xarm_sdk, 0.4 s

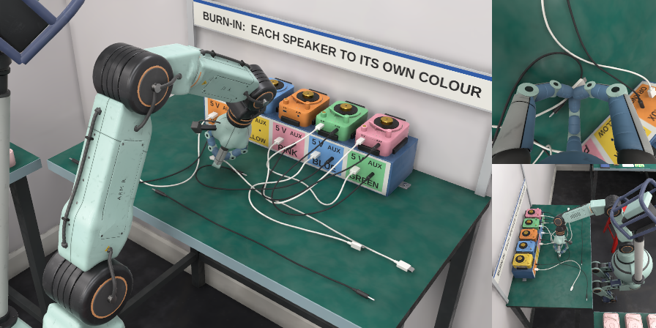R 469 94 38, 3 44 -90, 90 37 21, 1, tips 0 -10 132, 5 3 130, -8 5 132. Base. Camera -481 -704 828, 67 50 -54, 60 -80 1
arm.set_servo_cartesian([469.0, 94.1, 37.7, 166.8, -22.6, 117.5])
arm.set_gripper_position(6)
arm.move_thumb(0.0, -9.9, 131.8)
arm.move_index(5.3, 2.8, 130.1)
arm.move_middle(-7.9, 5.4, 131.7)
base.move(0.0, 0.0, 0.0)

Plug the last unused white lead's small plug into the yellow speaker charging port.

arm.set_servo_cartesian([469.3, 103.7, 39.6, 165.9, -23.3, 117.9])
arm.set_gripper_position(0)
arm.move_thumb(0.0, -6.1, 129.5)
arm.move_index(3.3, 1.8, 128.9)
arm.move_middle(-4.0, 2.5, 128.6)
base.move(0.1, 0.0, 0.0)
